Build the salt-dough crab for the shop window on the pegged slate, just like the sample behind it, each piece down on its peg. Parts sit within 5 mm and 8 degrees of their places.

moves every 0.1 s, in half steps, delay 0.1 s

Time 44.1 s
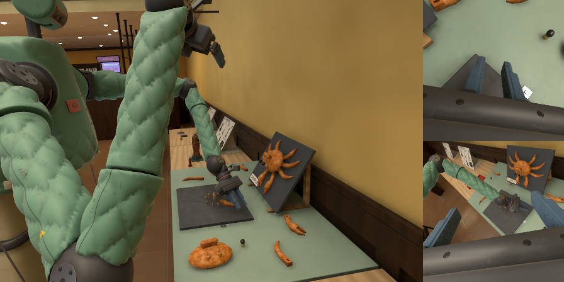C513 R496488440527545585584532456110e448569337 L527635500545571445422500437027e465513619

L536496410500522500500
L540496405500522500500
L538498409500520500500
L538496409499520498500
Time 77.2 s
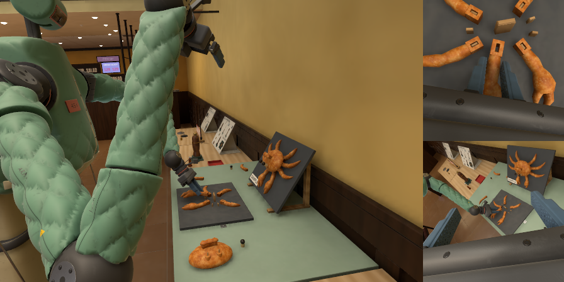C513 R496487440527545585584532456110e448570337 L480641553558580484473500404022e413527661

L497504500
L497504500
L497506500
L497508500
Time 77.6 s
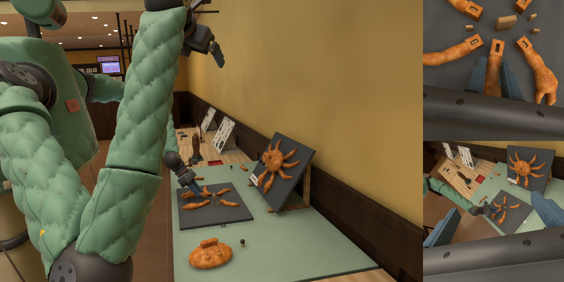C513 R496487440527545585584532456110e448570337 L480642553558580484473500404022e413528661

L499508498
L497510500
L497510500
L498508501
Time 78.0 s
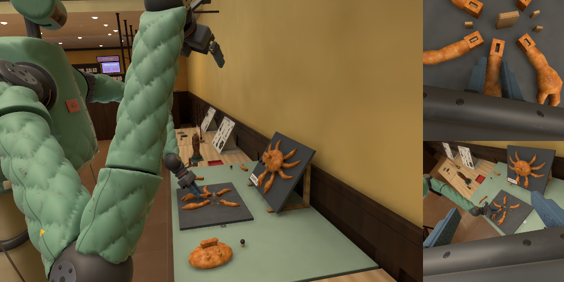C513 R496487440527545585584532456110e449570337 L480645553558580484473500404023e414529660

L498504501500498497500
hold
L497498500500500500500
hold
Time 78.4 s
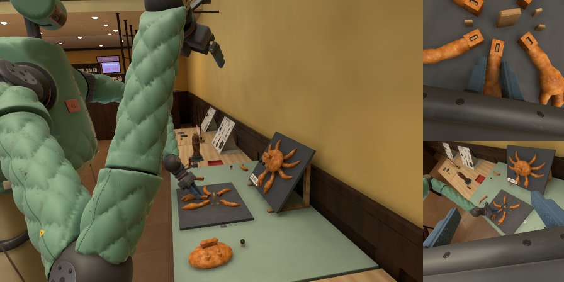C513 R496487440527545585584532456110e448570337 L480646553559579484474500404023e414531660

hold
L499498498500500500510
L499498498500500500507
hold
hold
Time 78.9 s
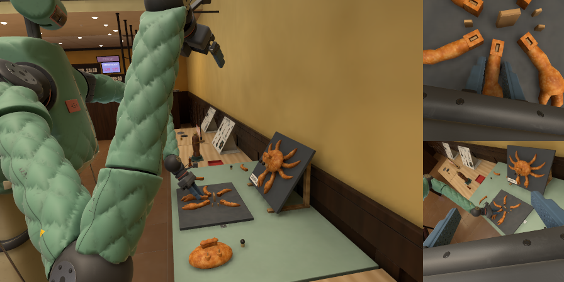C513 R496487440527545585584532456110e449570337 L480646553558579484473500404033e414530660

L497496500
L497484500
L498470504
L494456522
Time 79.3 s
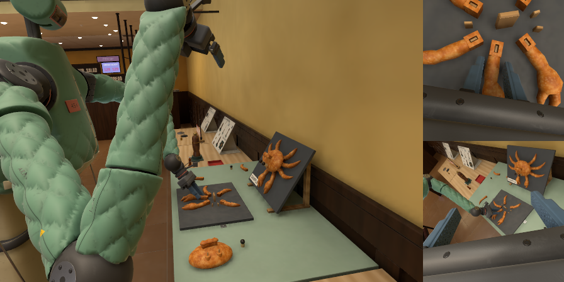C513 R496487440527545585584532456110e449570337 L480644553558579484473500404029e414530660

L490450544501500502500e452464530
L485460575502500503500e422466539
L480478598501500504500e410462540
L478490610501500504500e411462534
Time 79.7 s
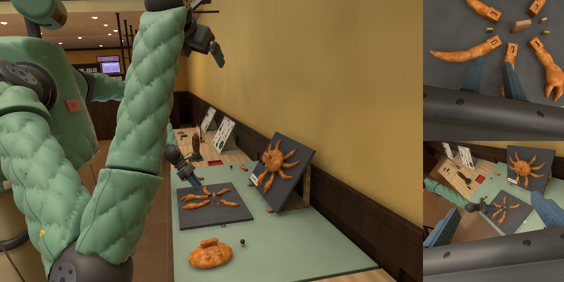C513 R496487440527545585584532456110e448570337 L478636565557581485473501404029e402523667

L480496608501500504500e411474527
L481498610502500506500e410474526
L481498610502500506500e418472520
L481496607502500506500e420476516
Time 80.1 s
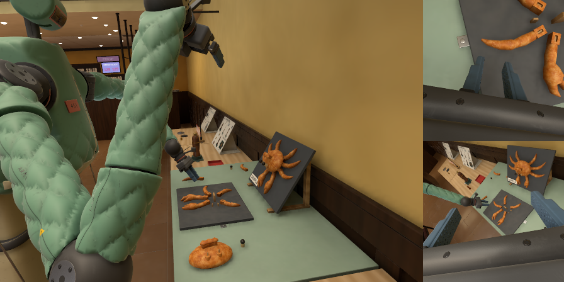C513 R495487441527545585584532456110e449570337 L474635588554583485473500404029e380516674

L480498608503500508500e425480512
L479496604502500506500e439480507
L480496603501500504500
L484496591502500503500
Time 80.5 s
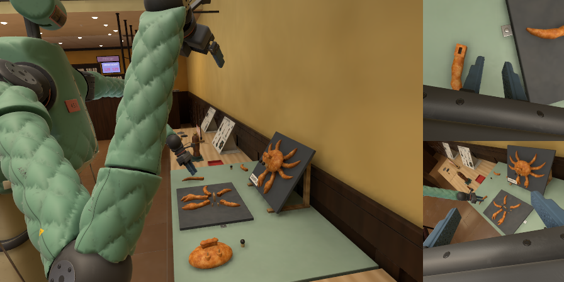C513 R495487441527545585584532456110e448570337 L470635609550585486473500404029e362511677

L486496569502500503500
L490496544
L494496526
L495496511
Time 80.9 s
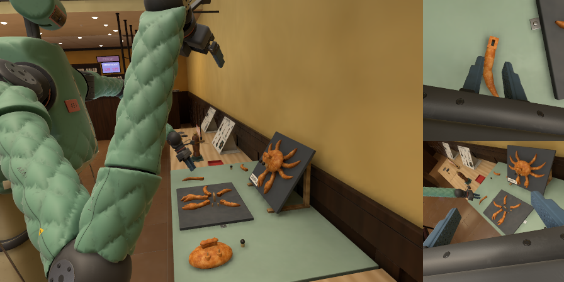C513 R496487441527545585584532456110e448570337 L467635626548586486473500404029e352508677

hold
hold
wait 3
L499496496
hold
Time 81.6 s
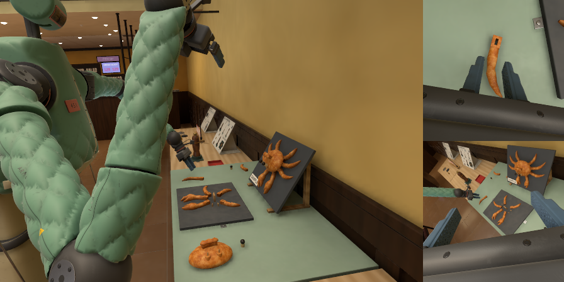C513 R496487441527545585584532456110e448570337 L467635627548586487473500404029e351508677

hold
hold
L505504494
L514516492
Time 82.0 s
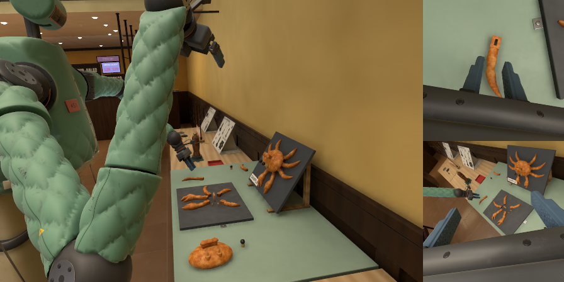C513 R496487441527545585584532456110e448570337 L467635627548587487473500404029e351508677

L519536492
L517548493
L510548493
L502540496500502500500e541522495
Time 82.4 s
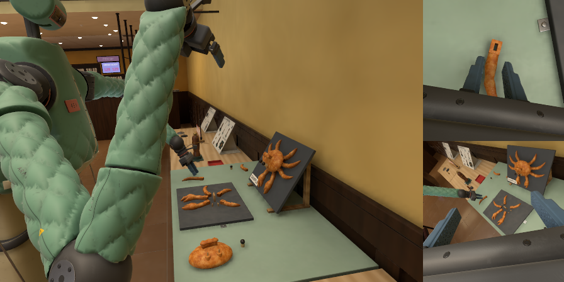C513 R496487441527545585584532456110e448570338 L471644625548587487473500404029e360510677

L496526498e526520496
L494514499500500500500
hold
L500498497
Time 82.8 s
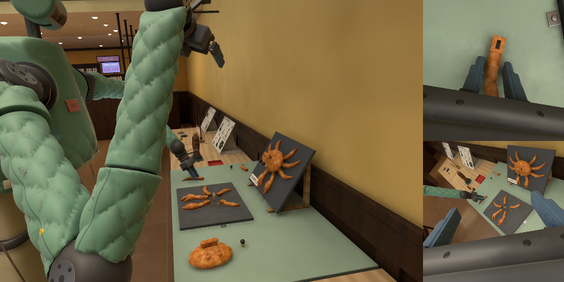C513 R495487441527545585584532456110e448570337 L471649625548587486472500404029e364513676

hold
hold
L499496498500500500497
hold
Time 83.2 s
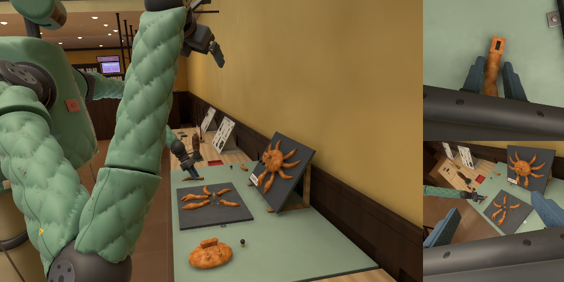C513 R496487441527545585584532456110e448570337 L472649625548587486472500404029e365514676

L496496498
hold
L498496497500500500497
hold
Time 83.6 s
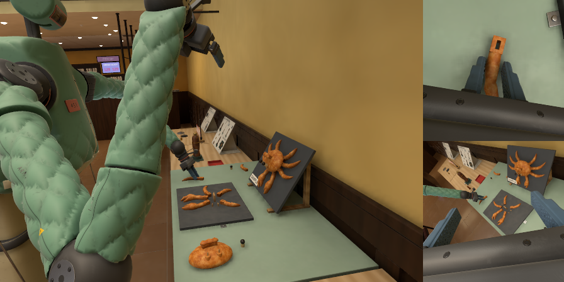C513 R496487441527545585584532456110e448570337 L471649625548587486472500404023e365513676

L499498498500500500497
hold
L499498498500500500497
hold
L499496498
L498482497502500499497
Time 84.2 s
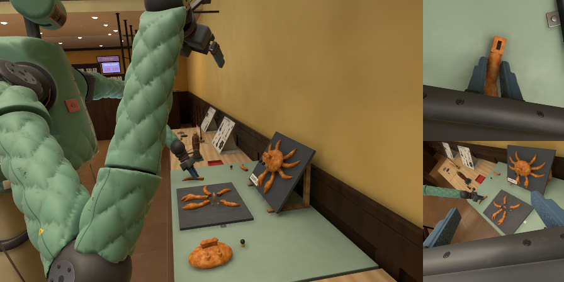C513 R496487441527545585584532456110e448570337 L471649625548587486472499404021e365513676

L498464494502498499500
L499444481500488500500
L499434461500476500500
L500446428500466500500
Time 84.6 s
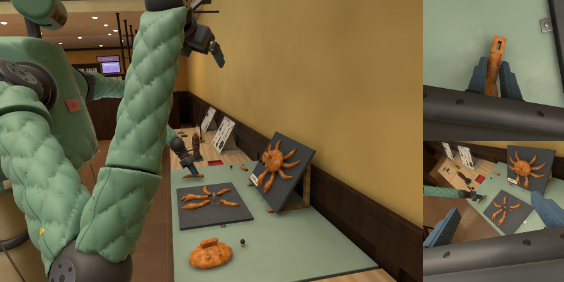C513 R496487441527545585584532456110e448570337 L472645625548587487474500403021e361512677

L501466406500460500500
L504484393500456500500
L505492388500450500500e612544481
L505496388500446500500
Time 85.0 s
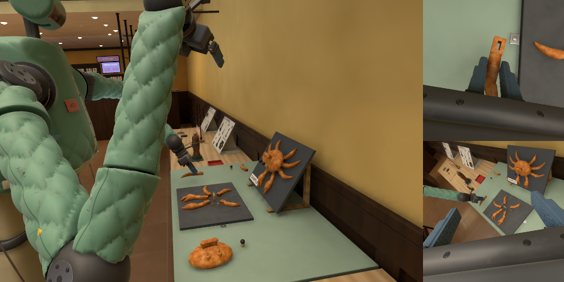C513 R495487440527545585584532456110e448570337 L472635606550587502504500400020e369515676

L504496389502444499500
L501498396502446499500
L500498391500444500500
L503498394501444502500e638572428
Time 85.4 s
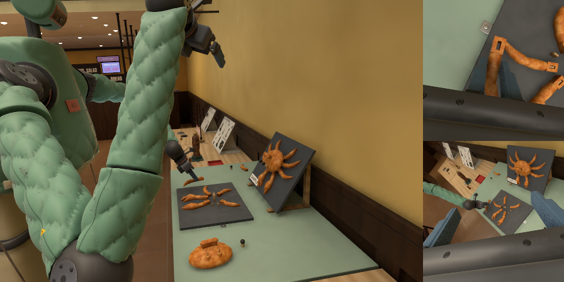C513 R496488441527545585584532456110e449570338 L473635583546586521543500410021e394528668

L507498397501446502500e634570418
L517498397500446500500e622572409
L521498396500444500500e613576401
L530498395500444500500e606574394
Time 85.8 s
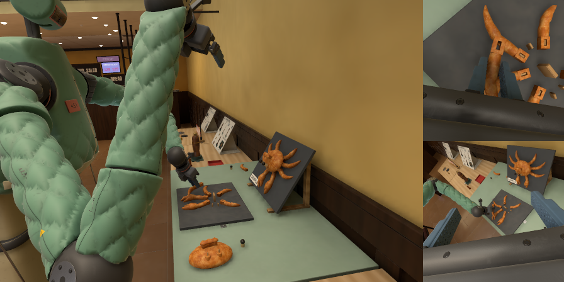C513 R496488440527545585584532456110e449570337 L475635561533587538576500434021e420543652

L540498395500446500500e597570388
L549498400500450500500
L557498402500452500500e593530386
L551508417500462500500e595492399
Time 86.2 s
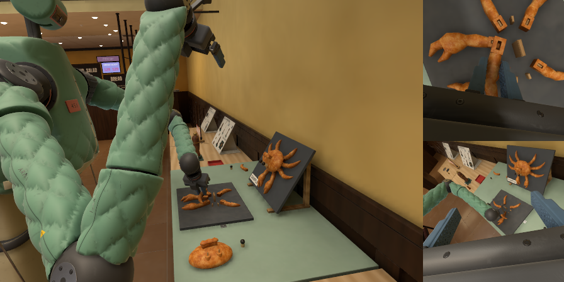C513 R496488440527545585584532456110e449570337 L484635538515587548595500469021e440558630

L540514439500474500500e582470419
L523522466500484500500e555474446
L506520491e527484473
L498512504e512492489
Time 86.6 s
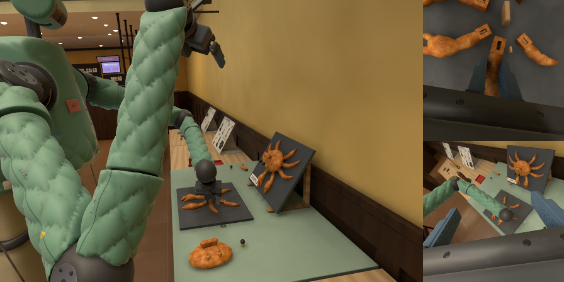C513 R496488440527545585584532456110e449569337 L493639524504586551600501491021e456555613

Le505498494
hold
L497498500
hold
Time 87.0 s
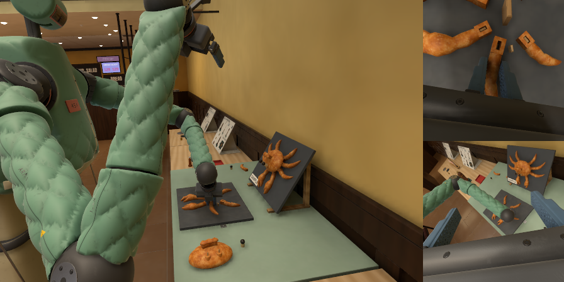C513 R495487440527545585584532456110e449569337 L493640524504586550600500491021e458553612

hold
L498498504
L497498507
hold
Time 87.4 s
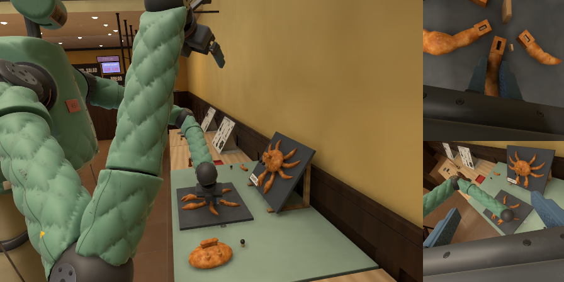C513 R496488440527545585584532456110e448570337 L493640524504586550600500491020e458553612

hold
L498498501
hold
hold
L498500501500498500500
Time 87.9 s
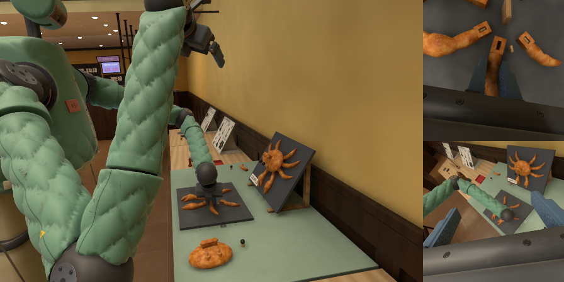C513 R496488440527545585584532456110e449570337 L493641525504586550600500491020e457553612

L497502502502496499500
L497502502
hold
hold
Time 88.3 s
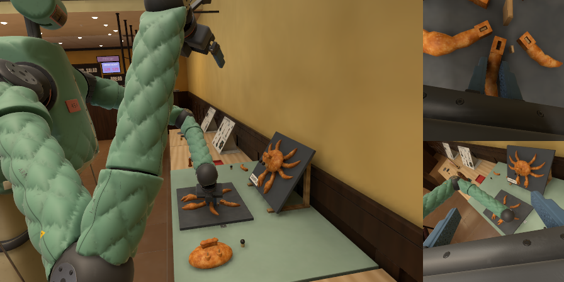C513 R496488440527545585584532456110e449570337 L493641525504586551600500493020e457554612

L498498501
L498500501
L498504501
L497506502
L497508502
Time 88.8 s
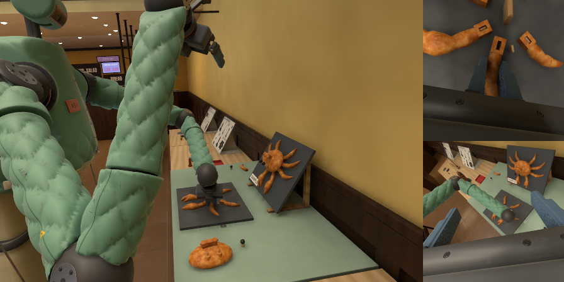C513 R496488440527545585584532456110e449570337 L493642525504586551600500493020e457554611

L498508501
L498510501
L498510501
L498508501
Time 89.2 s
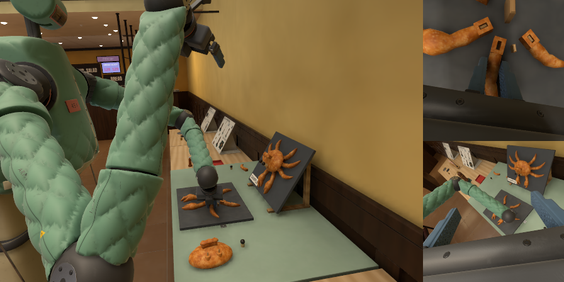C513 R496488440527545585584532456110e449570337 L493644525504586551600500493020e457555611

hold
L498500501
hold
hold
L498498501
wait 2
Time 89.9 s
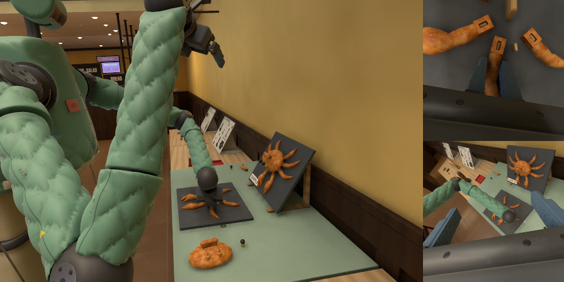C513 R496488440527545585584532456110e449570337 L493646525504586551600500493021e457556611

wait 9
L498498501500500500507
hold
hold
hold
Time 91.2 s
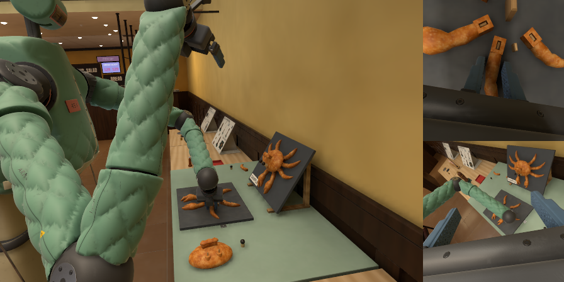C513 R496488440527545585584532456110e449570337 L493646525503586551600500493028e457556611

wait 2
L497484502
L499470506
L503450518500498500500
L506440535502496499500
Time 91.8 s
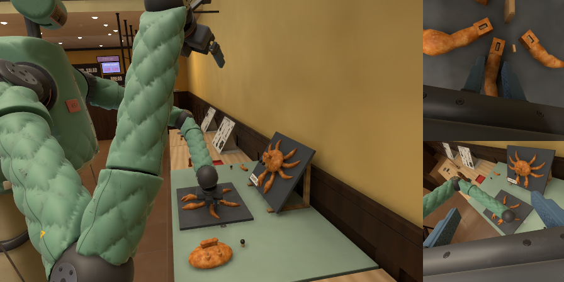C513 R496488440527545585584532456110e449569337 L494643525504586551600500493028e457555612

L514448567502494499500
L521468591502494499500
L525484610503492500500e469464559
L525494610503492500500e469468552
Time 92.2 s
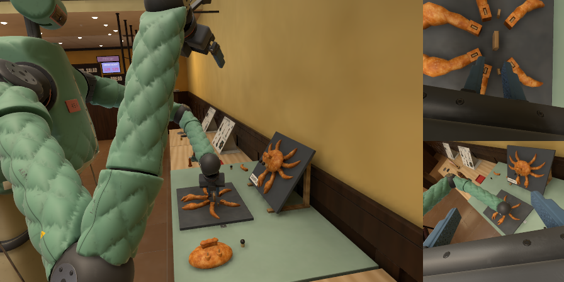C513 R496488440527545585584532456110e449569337 L497633538502585552600499497028e453548622

L527494609503490500500e466474549
L527496609503490500500e467476546
L527498609503490500500
L526498607503490500500
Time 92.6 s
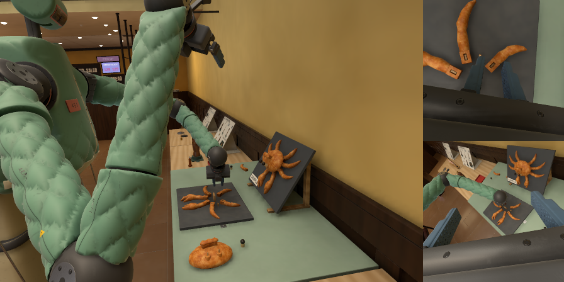C513 R496488440527545585584532456110e448570337 L503632561498584554600500503028e445541634

L525496610502490499500
L526496607502490499500
L527496609503490500500e479482522
L527496609504490499500e484482519
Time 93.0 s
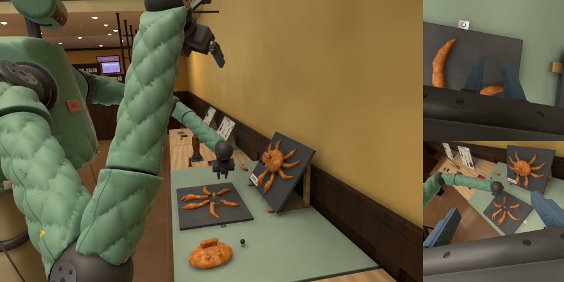C513 R496487440527545585584532456110e448570337 L509632584494584554599500511028e437537643

L524498606504490499500e486488515
L524498608503488500500e487494512
L527496606503490500500e493490507
L527496606503490500500
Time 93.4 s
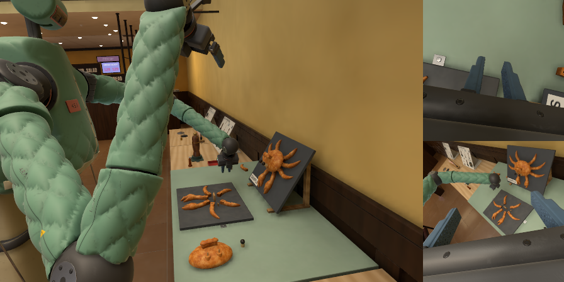C513 R496487440527545585584532456110e448570337 L515632608489582556598500519028e431533649

L530496607504490499500
L533496604503490498500
L543496597502492499500
L554494589503492500500
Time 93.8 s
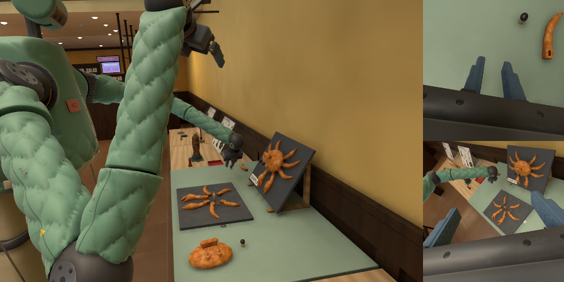C513 R496487440527545585584532456110e448570337 L522632631484581556596500527028e429531651

L573496573503492500500e556510455
L584496558503494500500e574512439
L581496538502496499500
L562498522502496499500
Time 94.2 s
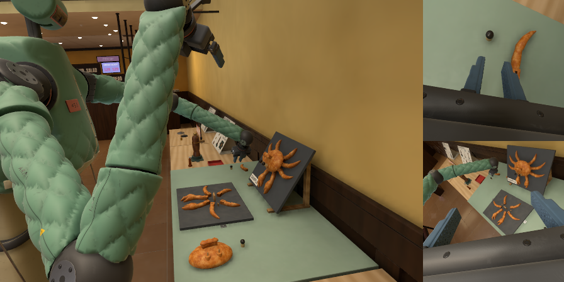C513 R496487441527545585584532456110e448570337 L537632648480580556595501533028e437532644

L535504511
L515510504502500499500
hold
L499500496
